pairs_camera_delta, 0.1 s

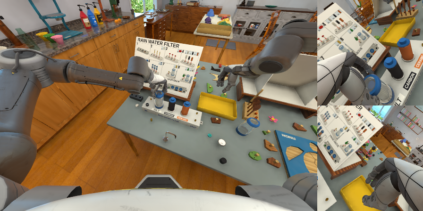R 318 -92 528, 0 64 77, 0 -77 64, 30, tips 15 27 134, 26 74 136, 7 73 135, -11 43 71. L 6 -69 629, 0 64 77, -74 52 -43, 54, tips 12 -13 134, 26 -83 136, 7 -85 136, -11 -43 66. Base. Head 0 50. Camera 590, 0 -64 -77

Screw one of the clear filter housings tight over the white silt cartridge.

R: position x=+0 y=+0 z=+0 grip=+1 thumb thumb_x=-1 thumb_y=-1 thumb_z=+0 index index_x=+0 index_y=+0 index_z=+0 ring ring_x=+0 ring_y=+0 ring_z=+0 | L: position x=+0 y=+0 z=+1 rotation rx=-0.1 ry=-9.0 rz=-10.7 grip=+1 thumb thumb_x=+0 thumb_y=+1 thumb_z=+0 index index_x=+0 index_y=+0 index_z=+0 middle middle_x=+0 middle_y=-1 middle_z=+0 ring ring_x=+0 ring_y=+0 ring_z=+0 | base forward=+0 left=+0 turn_left=+0.0
